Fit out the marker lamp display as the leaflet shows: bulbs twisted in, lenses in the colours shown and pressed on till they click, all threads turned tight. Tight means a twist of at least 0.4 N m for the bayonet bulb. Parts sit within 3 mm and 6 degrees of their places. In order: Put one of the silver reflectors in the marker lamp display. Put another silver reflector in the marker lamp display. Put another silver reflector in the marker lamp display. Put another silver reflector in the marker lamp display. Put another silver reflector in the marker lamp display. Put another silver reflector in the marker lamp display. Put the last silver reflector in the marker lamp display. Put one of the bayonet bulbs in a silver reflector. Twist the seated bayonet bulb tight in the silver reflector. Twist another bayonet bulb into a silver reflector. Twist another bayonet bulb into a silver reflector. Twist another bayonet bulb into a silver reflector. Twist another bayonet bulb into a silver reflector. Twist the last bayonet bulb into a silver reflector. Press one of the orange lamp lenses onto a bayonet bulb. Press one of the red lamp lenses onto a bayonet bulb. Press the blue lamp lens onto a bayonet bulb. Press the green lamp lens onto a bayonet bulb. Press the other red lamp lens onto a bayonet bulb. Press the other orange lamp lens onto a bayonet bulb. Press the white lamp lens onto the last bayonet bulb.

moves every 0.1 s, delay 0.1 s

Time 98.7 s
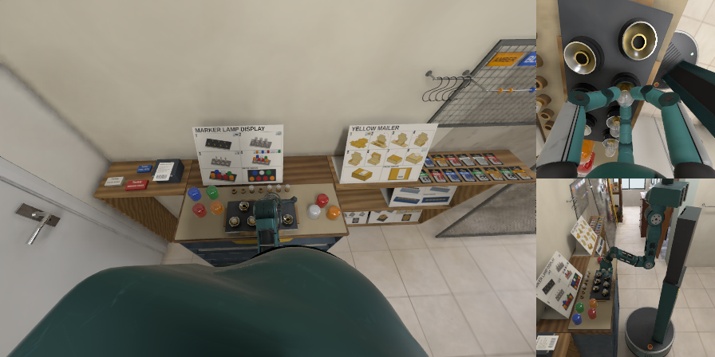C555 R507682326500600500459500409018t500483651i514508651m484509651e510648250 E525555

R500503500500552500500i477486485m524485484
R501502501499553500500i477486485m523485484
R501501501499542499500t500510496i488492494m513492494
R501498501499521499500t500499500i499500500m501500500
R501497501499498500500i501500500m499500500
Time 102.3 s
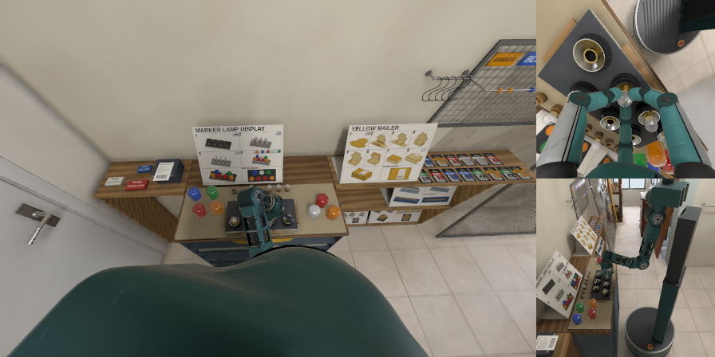C555 R508681325500600500408500461018t500484651i513507651m482510652e507647259 E525555

Rt500498500i501501500m499501500
Rt500498499i501500499m498501499
Rt500493500i506504500m495503499
Rt500493501i508505501
R500498501i509505501m497502500
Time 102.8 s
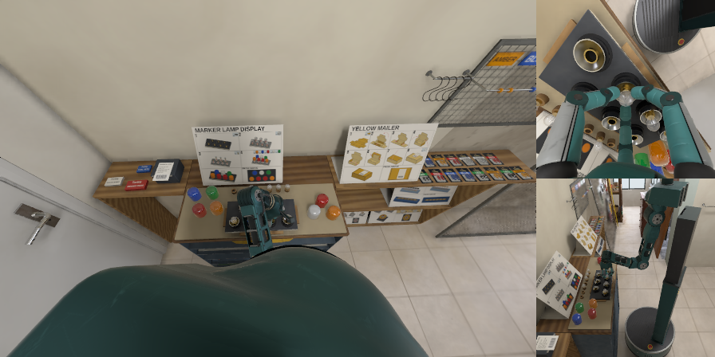C555 R508682325500600500407500463027t500479651i518510651m479512652e507647259 E525555

R500488500t500497501i504502501
R501479504
R505476520500498500500
R509480536499496500500
R511489548499495500500
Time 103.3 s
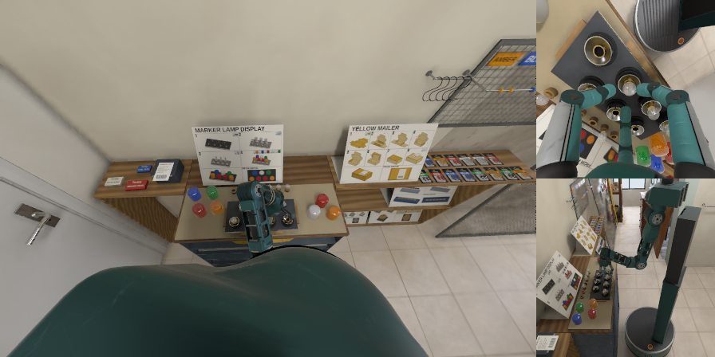C555 R509673331500600500408500461036t500474652i523513652m477513652e506645270 E525555

R513496553500495500500
R513500554501495500500
R513502553501495500500
R512506548501495500500
R510511541501495500500
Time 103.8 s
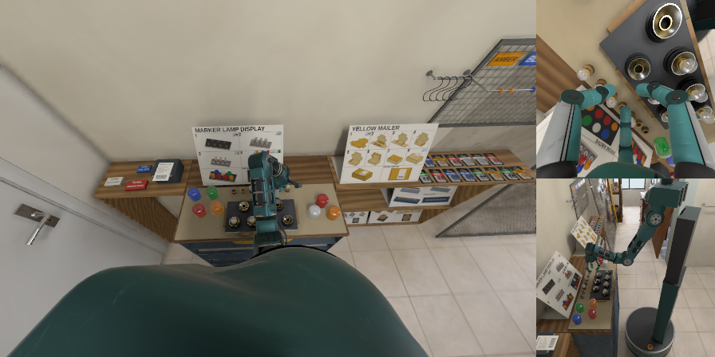C555 R515672359500600499412500453036t500474652i523513652m477513652e506635291 E525555

R506514527501496500500
R503514514501497500500
R501509505
hold
hold
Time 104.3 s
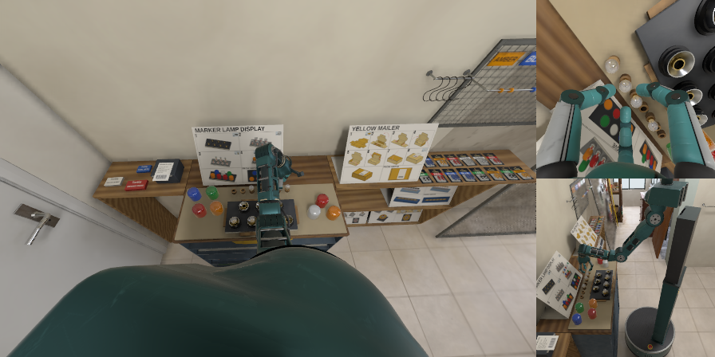C555 R518677369500600499415500448036t500474652i523513652m477513652e507631295 E525555

hold
R500502500
R500511500
R500520500
R500522499
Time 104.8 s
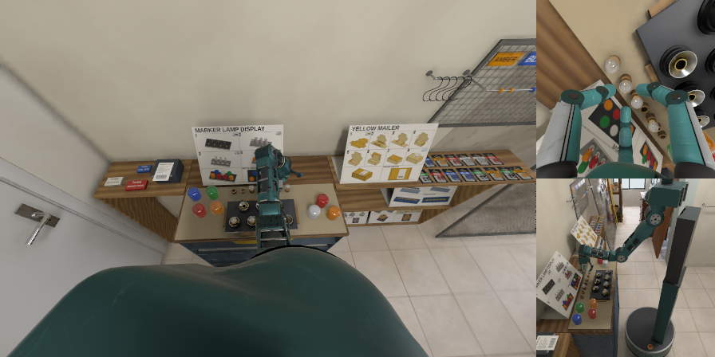C555 R518681369500600500415500448036t500474652i523513652m477513652e507632295 E525555

R500518500t500502500i498499500m501499500
R500511500t500508500i493496500m506496500
R500505500t500511500i490494500m509495500
Rt500507500i491495500m510494500
Rt500505500i495497500m504498500
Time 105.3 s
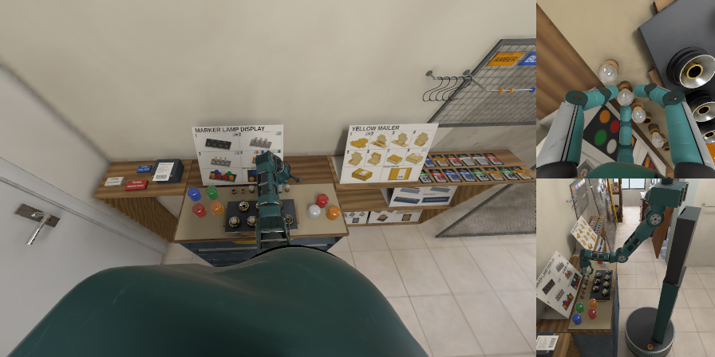C555 R518688369500600500415500448022t500482652i517510653m482510652e507632294 E525555

Rt500504498i494497497m505497497
Rt500512494i484491490m515491491
R500499500t500519489i476486483m523486484
R500491501t500520489i475486483m525486484
R500481500i475486483m525485483
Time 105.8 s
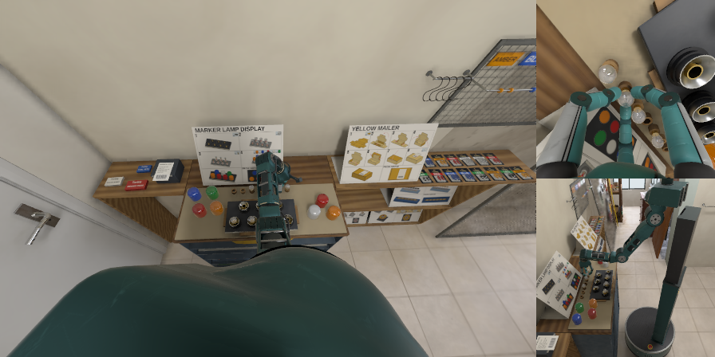C555 R518687369500600500415500448018t500484652i515509652m483510652e507632294 E525555

R501472497500497500500
R502468492500493500500t500519489
R504474480500489500500
R506485468500485500500
R508493462500483500500
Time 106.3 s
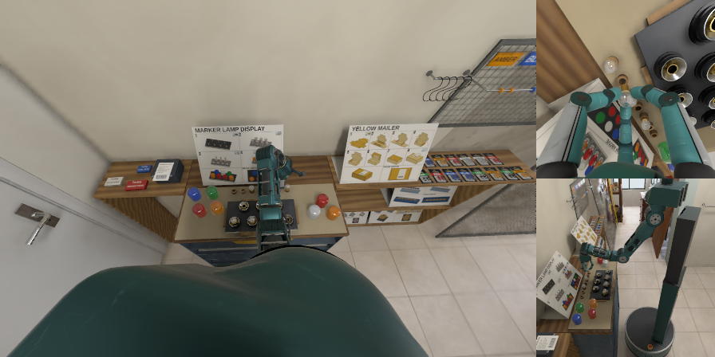C555 R519673363500600501422500438018t500484651i515509652m484509652e509637287 E525555

R509497460500483500500
R508500460499483500500
R508501459499482500500
R509501459499482500500
R509501458499483500500
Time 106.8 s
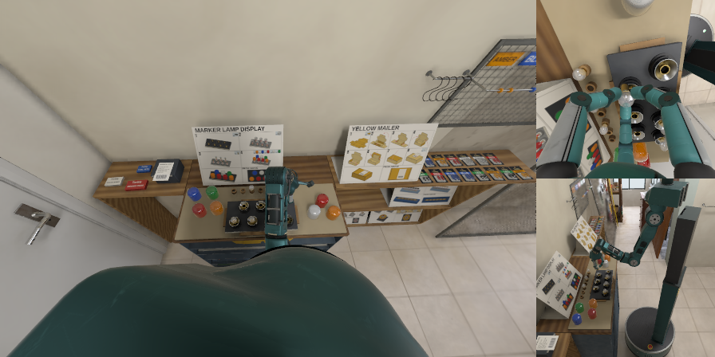C555 R523672342500600501446501416018t500484651i515509652m484509652e512646266 E525555

R507503462500485500500
R506507469500488500500
R504511482499493500500
R502513494
R500509501
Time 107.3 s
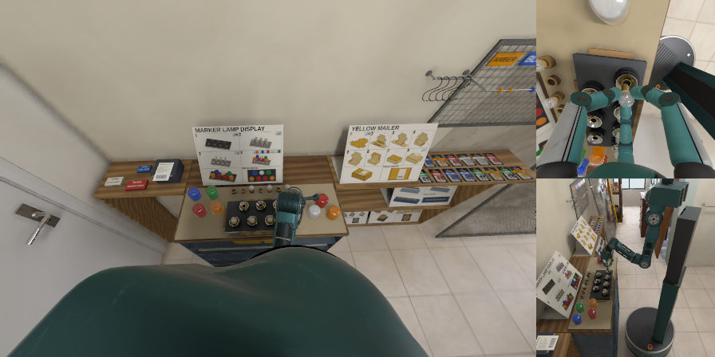C555 R527675326500600500465500406018t500484651i515509652m484509652e512648252 E525555

hold
hold
hold
R500500499
R499501499
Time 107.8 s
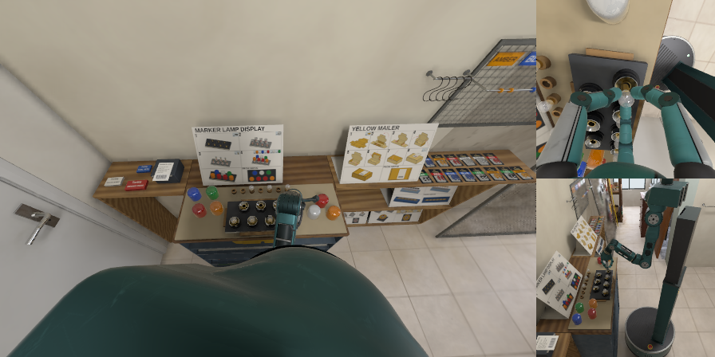C555 R527677326500600500465500406018t500484651i515509652m484509652e512648251 E525555

R499503498
R499504498
R499503499
R500504500
R500505500
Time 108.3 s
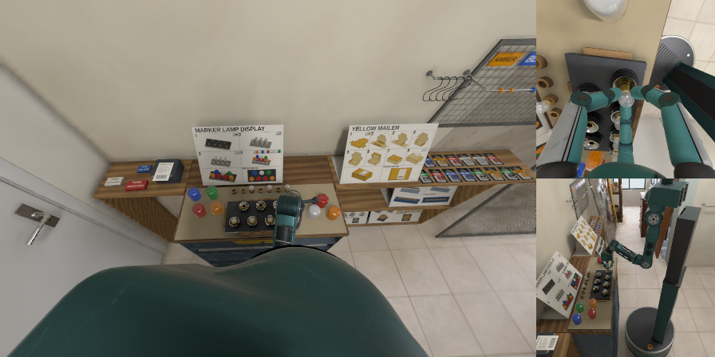C555 R526678326500600500465500406018t500484651i515509652m484509652e512648250 E525555

R501505501
R502505502
R502505502
R502505502
R502505502
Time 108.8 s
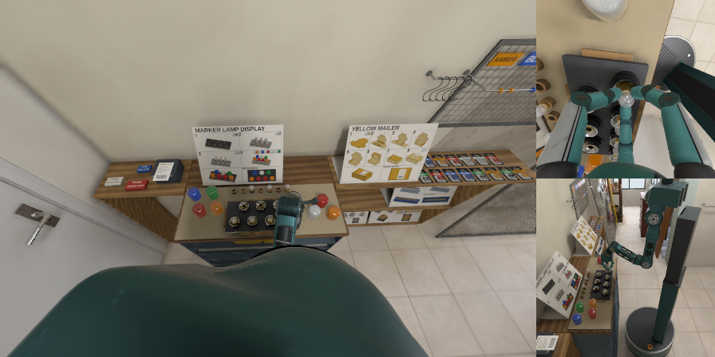C555 R527681326500600500465500406018t500484651i515509652m483510652e512648249 E525555

R501504501
R500503500500515500500
R500503500500536500500
R500503501500548500500
R500503501500552500500
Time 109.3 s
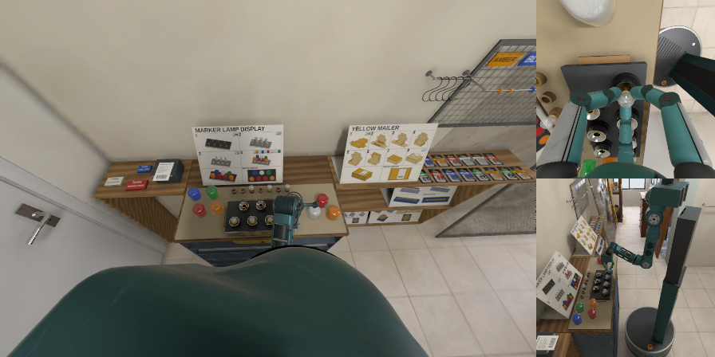C555 R527682327500600500436500423018t500484651i515509652m484509651e511648253 E525555

R500502501500552499500
R500502501500552499500t500517491i477488486m522487486
R500500502500537499500t500508497i489494495m511494495
R500498502499517500500t500499500i499500500m500500501
R500496502499498500500i501500500m499500500
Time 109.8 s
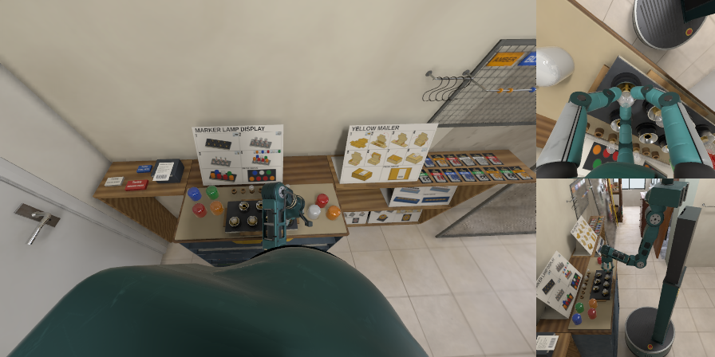C555 R527682326500600500400500492019t500483652i516509652m484509651e511646263 E525555

R500497502500475500500t500499499i501500499m499501499
R500499501500457500500t500499499i500500499m498501499
R500500499500450500500t500496500i501501499m496502500
R500500499501448500500t500493501i504502500m496502501
R501500500501449500500i505503500
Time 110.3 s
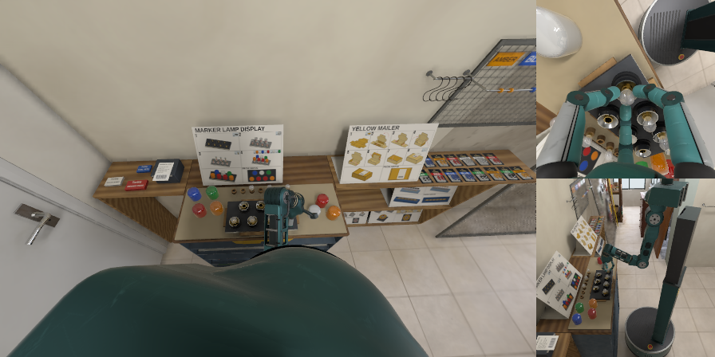C555 R527681327500600499423499436026t500480652i519511652m481511651e511648253 E525555

R501500500501455500500t500503501i497498500m502499501
R501500500501474500500t500511500i490494500m508496501
R500501500t500512500i490494500m510494500
Rt500502499i498499499m503498499
Rt500505496i491495494m511494494
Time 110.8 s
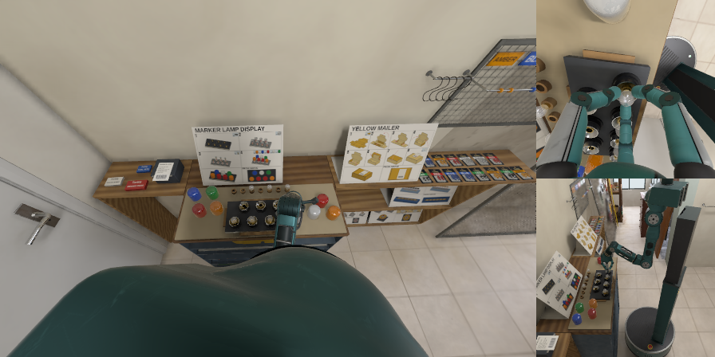C555 R527681327500600500465500406020t500484653i516510654m482510654e512648250 E525555

Rt500513491i481489486m520489486
Rt500519488i475485482m525485482
R500501500500503500500t500523486i470483477m531482477
R500503500500509500500t500525484i467481473m534481473
R500505500500517500500t500519489i473485481m528484481
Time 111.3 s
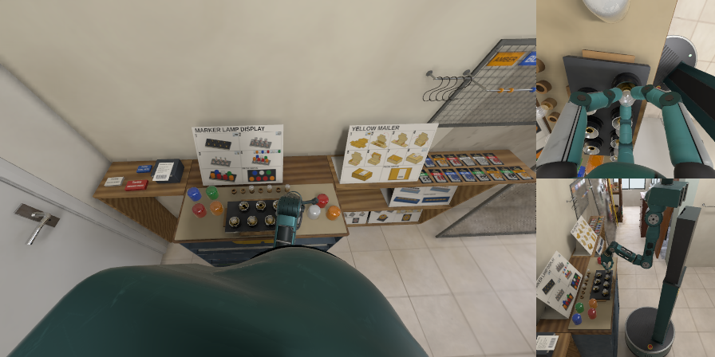C555 R527682327500600500462500407017t500486650i515509651m484509652e511648250 E525555

R500505500500525500500t500521487i471483478m530483477
R500505500499530500500t500524485i468481474m533481474
R500505500499531500500t500526484i466480472m535480471
R500504500499532500500
R499504500499532500500
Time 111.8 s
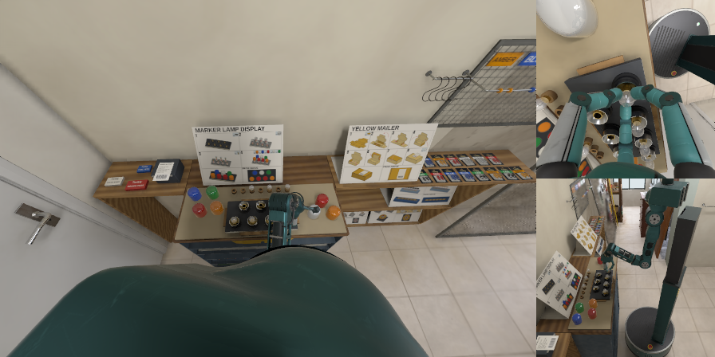C555 R527682327500600501424500435017t500486650i515509651m484509651e511648255 E525555

R499504501500533500500
R499505500500533500500
R498505501499530500500
R497505501499518500500t500521486m537480470
R496505502499508500500
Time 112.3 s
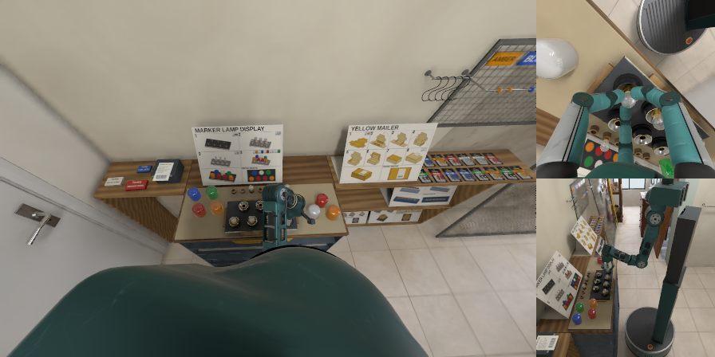C555 R527682327500600501402500482015t500490649i515509651m483510651e510647262 E525555

Rm537480470
Ri466481473m537480470
R497504502t500514492i476487484m527486483
R497502502t500503498i494497497m507496497
R497500502t500499500i501500500m499500500
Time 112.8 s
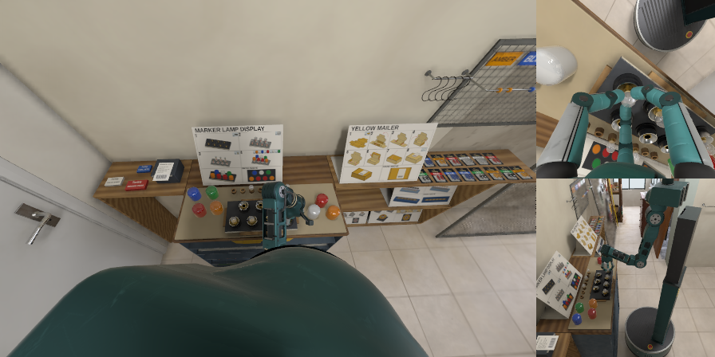C555 R527682327500600500401500484016t500488649i516509651m483510651e510647263 E525555

Rt500499500
R497501501t500499500i501500500m498501500
Rt500499499i501500499m498501500
Rt500493500i504502500m495503500
Rt500490501i505503500m496502500
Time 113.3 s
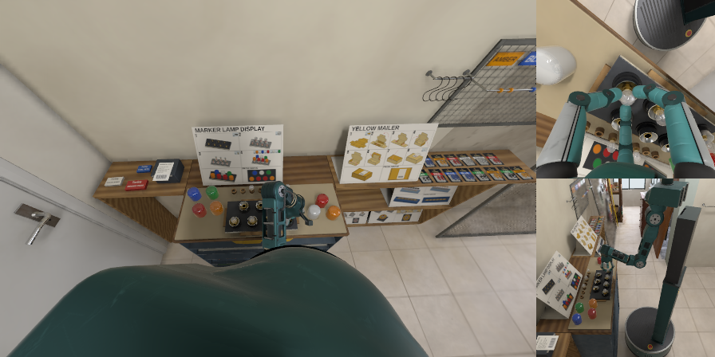C555 R527682327500600500401500486024t500484650i519511651m481511651e510647262 E525555

R499498501t500488502i505503501m497502501
R500489500t500493502i502501501
R501482503500498500500t500498501
R502481514500493500500
R502484527500488500500
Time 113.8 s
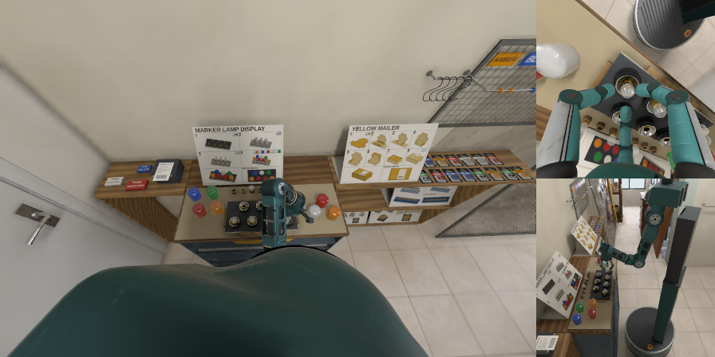C555 R527675329500600500402500481036t500474652i523513652m477513652e510646266 E525555

R502491538500485500500
R502497543500484500500
R502499544500483500500
R502500544500483500500
R503500544501483500500
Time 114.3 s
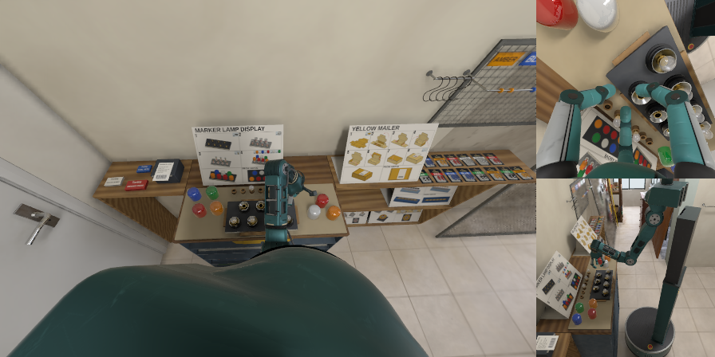C555 R528673351500600499412500453035t500474652i522513652m477513652e511640282 E525555

R503501543501484500500
R502504539501485500500
R501508531501488500500
R501511518501493500500
R500511507501496500500
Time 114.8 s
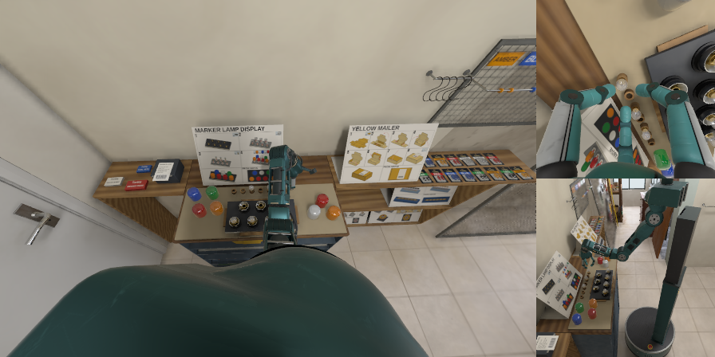C555 R529676369500600499425500434035t500474652i522513652m477513652e513633294 E525555

hold
R500502499
hold
hold
R500511500
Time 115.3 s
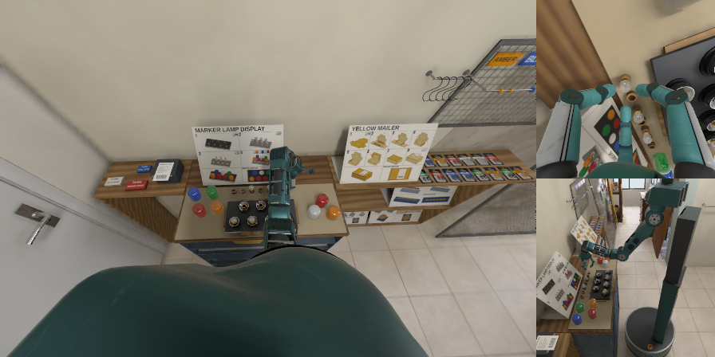C555 R529678370500600500426500433035t500474652i522513652m477513652e513633293 E525555

R500521500
R500523499
R501518500501501500500t500501500i498499500m502499500
R501511500t500507500i493496500m507496500
R500505500t500511500i490494500m510494500
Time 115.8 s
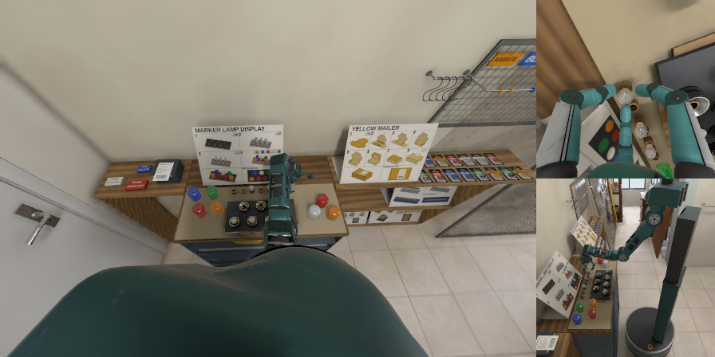C555 R529687370500600500426500433032t500476652i521512652m479512652e513634292 E525555

Rt500508501i494496500m506496500
Rt500504499i493496497m507496497
Rt500510494i484491490m516491490
Rt500518489i475486483m525486483
R500498500t500519489i475486483m525486483
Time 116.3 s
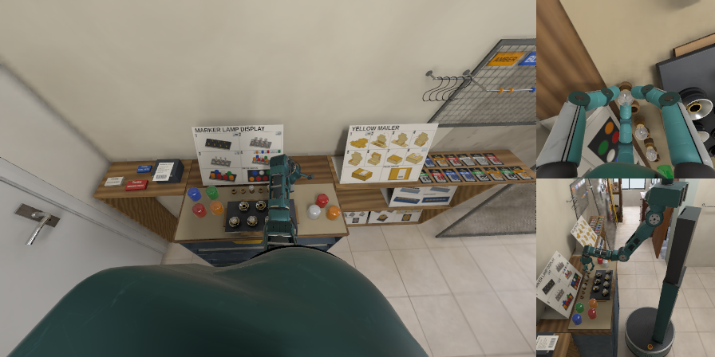C555 R529688370500600500426501433019t500482651i515509652m485509652e513634292 E525555

R500490500m524486484
R499480500500499500500i476486484
R498471497500496501500
R496469492500492500500
R492477483500488500500
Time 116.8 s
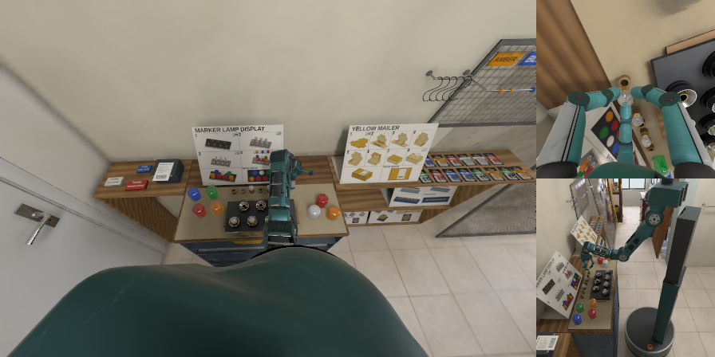C555 R528676368500600501430501429018t500482651i515509652m485509651e513635291 E525555

R487487475499484500500
R485494472499482500500
R485498472500482500500
R486501472500482500500
R486503473499482500500
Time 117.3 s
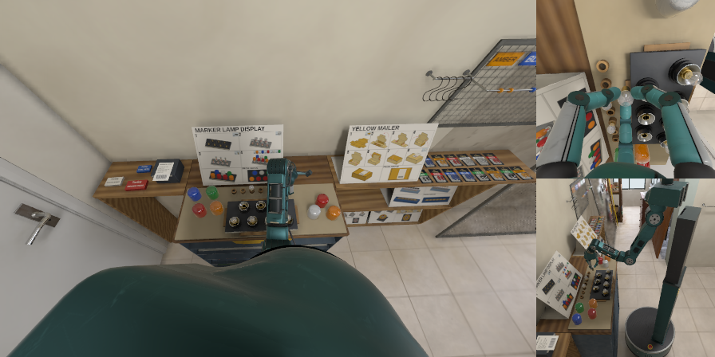C555 R521673354501600501456501410018t500483651i515509652m485509651e512642277 E525555

R487505476499484501500
R489508480499486501500
R493509486500490501500
R496508493500493500500
R499505498
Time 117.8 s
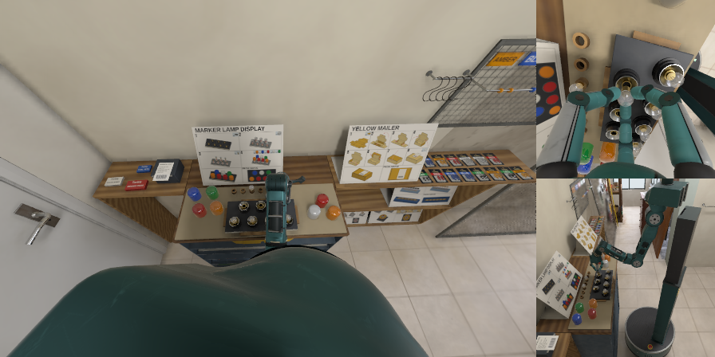C555 R516676345500600501478501403018t500482651i515509652m485509651e511645267 E525555

hold
hold
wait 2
R501501500
R502502501
R501503501
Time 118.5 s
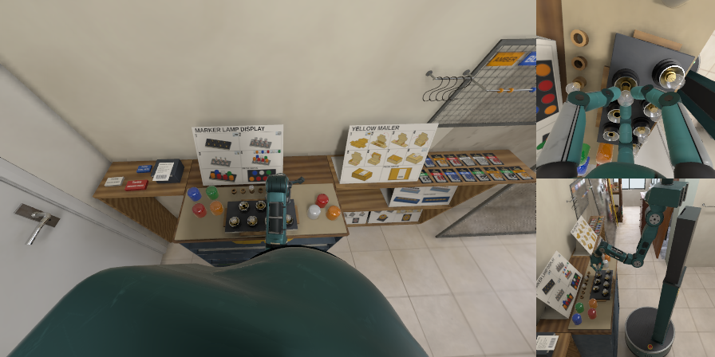C555 R516677344500600500478500402018t500482651i515509652m485509651e511646266 E525555

R500503501
R500504500
R500505499
R500506499
R499506499
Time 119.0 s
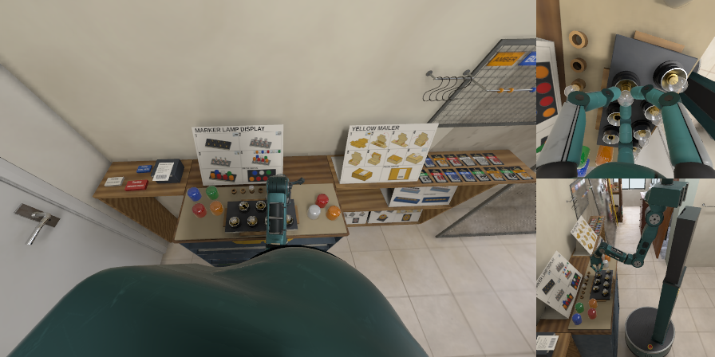C555 R516680344500600500478500402018t500482651i515509652m485509651e511646266 E525555

R499505500i476485483m523487485
R499505500
R499505499
R499504499500502500500
R500503500500516500500
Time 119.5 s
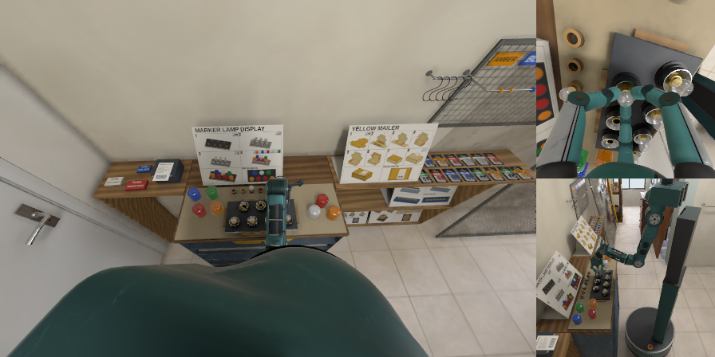C555 R516682344500600501478501403018t500483651i515509651m485509652e511646265 E525555

R500503500499533501500i477486484
R500503500499543501500
R500503500500545500500
R500502500500545500500
R500502500499545500500
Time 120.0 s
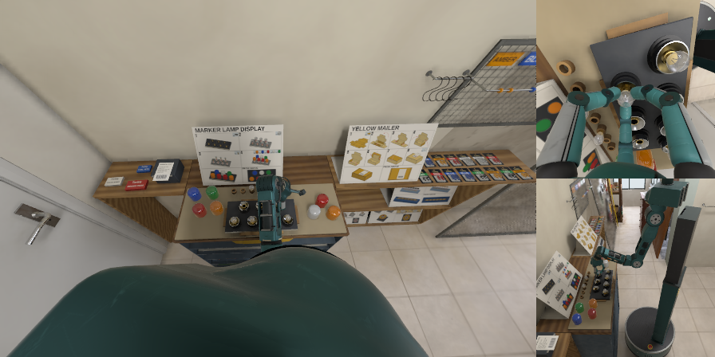C555 R516682344500600501424501435018t500483651i515509651m485509652e508644271 E525555

R500502500499546500500
R500501500499544500500t500514493i481488488m519489488
R500499500499528500500t500505497i492495496m508496496
R500497500499511500500t500499500i501500500m499500500
R500496500500491500500t500499500
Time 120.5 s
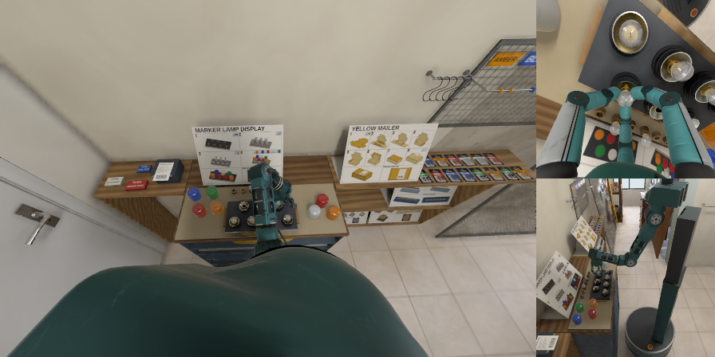C555 R516682344500600500400500496020t500482651i515509651m484509652e506641280 E525555

R500497500500470500500t500499500i501501500m499500500
R500498500500457500500t500498500i501501500m499501500
R501500500500454500500t500497500i503502500m497502500
R501500500501454500500t500497500
R500500500501453500500t500497501i501501501m499501500
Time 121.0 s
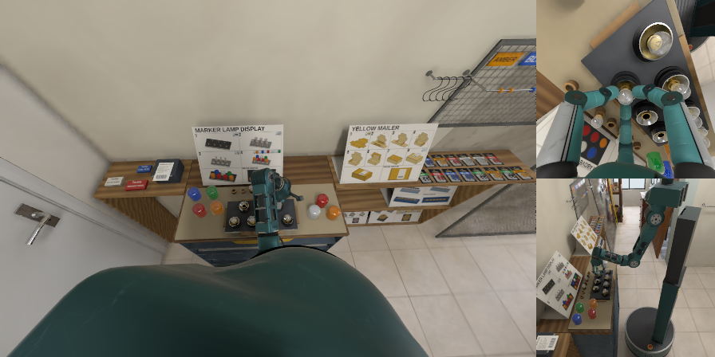C555 R516681345500600500422500438026t500478651i518511652m481511652e509644270 E525555

R500500500501465500500t500504502i495497501m506497501
R501501499500485500500t500509501i491495500m509495500
Rt500511500i494496500
R500501500500500500500t500504497i493496496m507496496
Rt500510493i483490489m517490489
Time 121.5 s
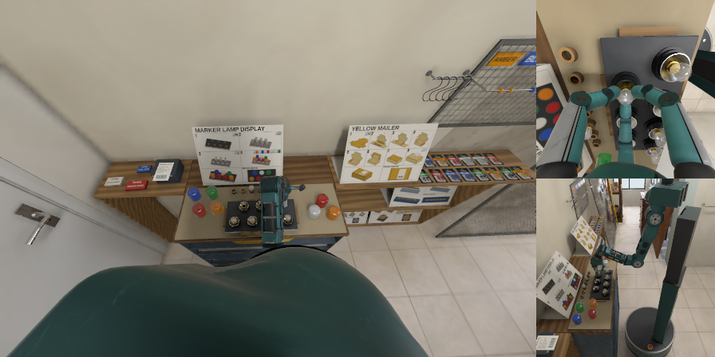C555 R516681345500600500452500412020t500482654i516509654m484509654e510645267 E525555

Rt500517488i474485481m525485481
Rt500515491i478487485m522488485
R501502500500505500500t500517491i475486483m524486483
R501504500500513500500t500518490i474485482m526485482
R500505500500521500500t500520489i472484480m528484480
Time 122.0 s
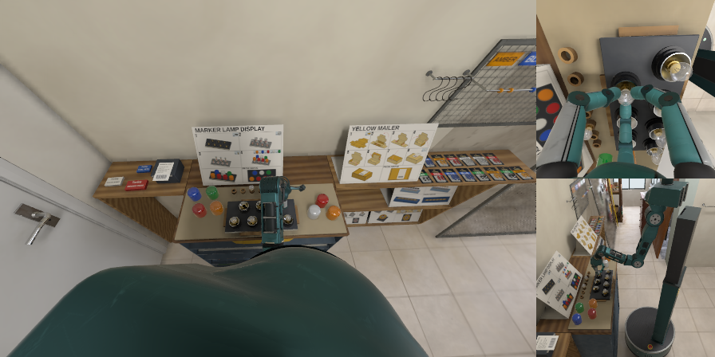C555 R516682345500600500448500415018t500483651i515509652m485509652e510645267 E525555

R500505500500529500500t500522487i469482476m531482476
R500505500499534500500t500525484i466481472m534481472
R500505500499535500500t500526483i465480470m536480469
R500505500499535500500i465480471m536480470
R500505500500536500500
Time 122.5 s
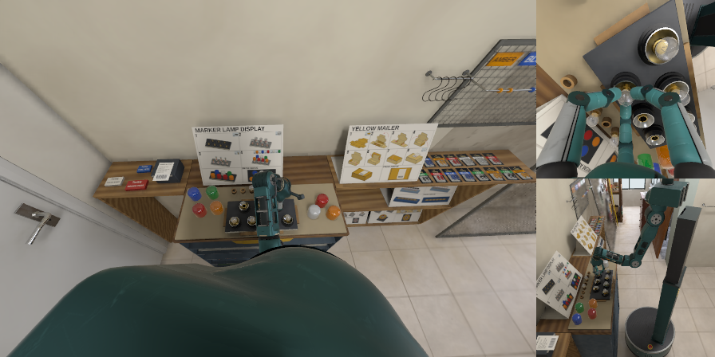C555 R516682345500600501412500453017t500483650i514508651m486508651e507643275 E525555

R501505500499528500500
R500505501499514500500
hold
R501505500
hold
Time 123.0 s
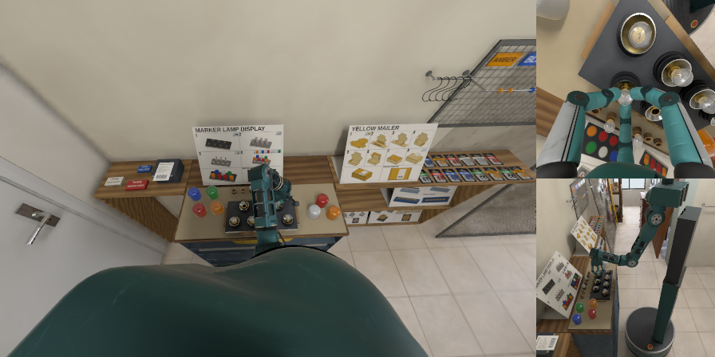C555 R516682345500600500402500480016t500483650i514508651m486508651e507642278 E525555

Rt500525485i467482473m533481473
R501504500t500513494i483490490m517490490
R501501500t500499500i499500500m501500500
R501500500i501500500m499500500
Rt500499500i501501500m499501500
Rt500499500i501501500m499501500
Rt500497500i502501500m498501500
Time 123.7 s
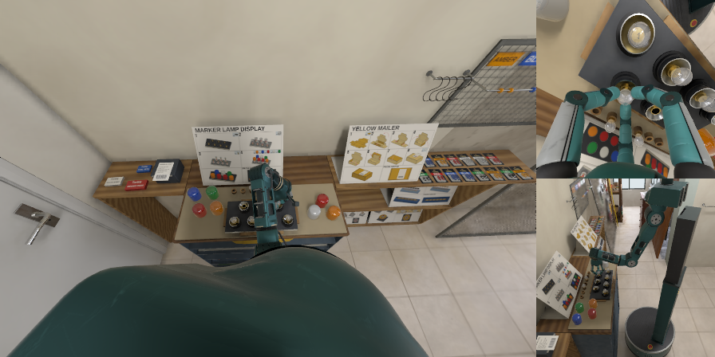C555 R516681344500600500402500481021t500481651i516509651m483510652e507642278 E525555

Rt500496500i503502500m498501500
Rt500497500m498501499
R500494501t500501500m498501499
R500486501500499500500t500501500i502501500m497501500
R498483506500494500500t500498501i503502501m497502501
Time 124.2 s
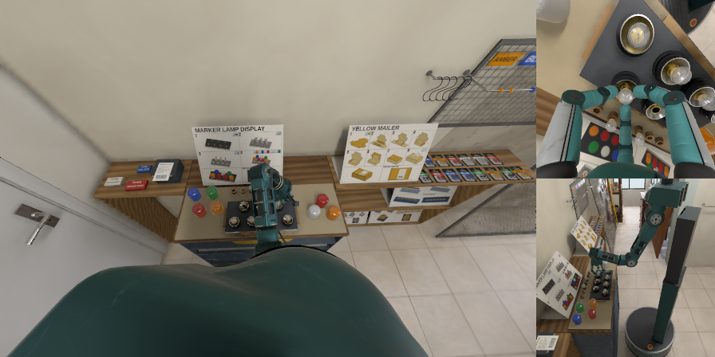C555 R516679344500600500402500481027t500479651i519511651m481511651e507641279 E525555

R495485512500488500500t500496501
R492489519500484500500m498501501
R491493523500482500500t500497501
R491497524500482500500i501501500
R491499524501482500500
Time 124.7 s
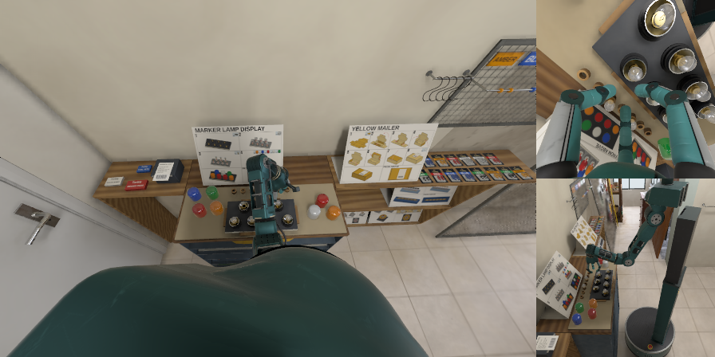C555 R512674354500600500411500455034t500474652i522513652m478513652e505638285 E525555

R491500524501482500500
R491502524500482500500
R491504522500484500500
R492507519501486501500
R495508514501489501500
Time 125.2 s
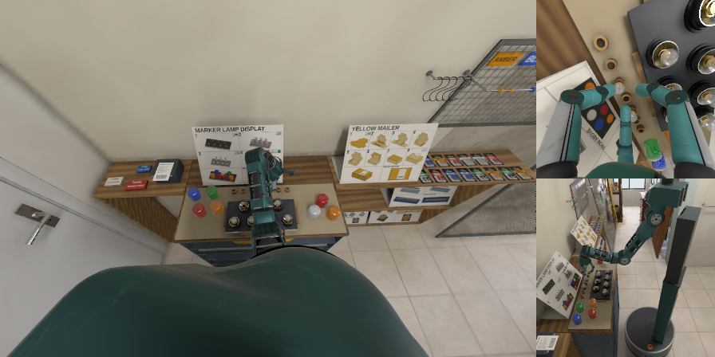C555 R507675366500600500429500429035t500474652i523513652m478513652e504634291 E525555

R498508508501492500500
R499505503501495500500
hold
hold
hold
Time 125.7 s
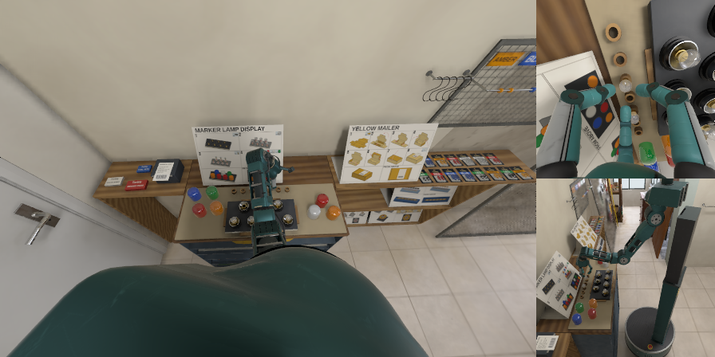C555 R506678369500600500435500424035t500474652i523513652m478513652e504634291 E525555

R500511500
R500521500
R501523500
R501519500t500502500i498499500m502499500
R500512500t500508500i493496500m507496500
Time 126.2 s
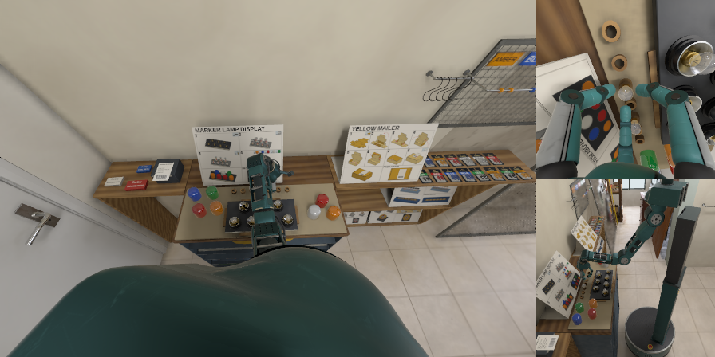C555 R507686369500600500435500424035t500474652i522513652m478513652e504635290 E525555

R500505500t500512500i490494500m509495500
Rt500502499i497498499m504498499
Rt500508496i489493494m512493494
Rt500515491i480488487m521488486
Rt500520490i475486484m525486484
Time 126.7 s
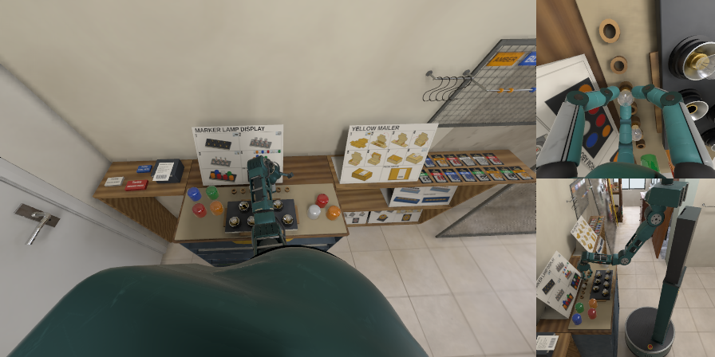C555 R507688369500600500435500424019t500482651i516509651m485509651e504635290 E525555

R500498500
R500490500
R500482499
R499474497500497500500
R497471494500494500500
